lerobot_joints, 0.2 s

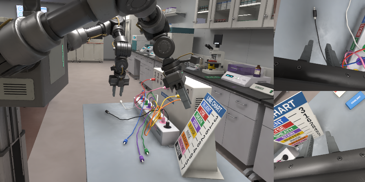R joints 121 14 -120 101 -70 -2 13, 614 -175 292, 44 -16 -88, -34 -94 0, 32. L joints 117 42 -136 133 -74 -1 99, 368 391 160, -8 29 -95, 96 27 0, 32. Torso joints 813. Base. Camera 373 -883 519, 8 96 -25, 100 -8 5
{"right_j1.pos": 120.8, "right_j2.pos": 14.4, "right_j3.pos": -119.8, "right_j4.pos": 101.1, "right_j5.pos": -70.3, "right_j6.pos": -2.2, "right_j7.pos": 12.9, "right_grip.pos": 29, "left_j1.pos": 116.6, "left_j2.pos": 42.0, "left_j3.pos": -136.3, "left_j4.pos": 133.4, "left_j5.pos": -74.2, "left_j6.pos": -0.8, "left_j7.pos": 98.7, "left_grip.pos": 29, "t1.pos": 813.4, "forward.pos": 0.0, "left.pos": 0.0, "turn_left.pos": 0.0}

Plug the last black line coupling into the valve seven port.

{"right_j1.pos": 120.8, "right_j2.pos": 14.5, "right_j3.pos": -119.9, "right_j4.pos": 101.2, "right_j5.pos": -70.2, "right_j6.pos": -2.3, "right_j7.pos": 13.0, "right_grip.pos": 29, "left_j1.pos": 113.3, "left_j2.pos": 47.5, "left_j3.pos": -138.5, "left_j4.pos": 131.5, "left_j5.pos": -73.9, "left_j6.pos": -3.9, "left_j7.pos": 101.5, "left_grip.pos": 29, "t1.pos": 813.8, "forward.pos": 0.1, "left.pos": 0.0, "turn_left.pos": 0.0}
